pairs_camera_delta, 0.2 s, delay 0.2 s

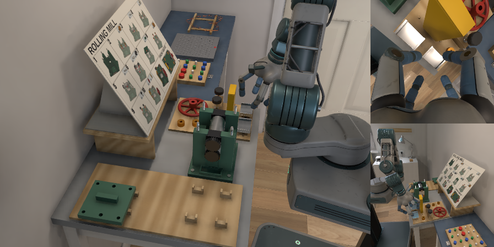R 241 -91 1321, -30 71 64, 19 -61 77, 69, tips 0 -44 157, 44 0 157, 0 44 158, -44 0 157. Base. Camera 849, 0 -77 -63

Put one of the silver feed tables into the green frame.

position x=-1 y=+11 z=+12 rotation rx=+0.8 ry=+0.5 rz=+0.1 grip=-1 index index_x=+0 index_y=+0 index_z=+0 middle middle_x=+0 middle_y=+0 middle_z=+0 ring ring_x=+0 ring_y=+0 ring_z=+0 | base forward=+0 left=+0 turn_left=+0.0
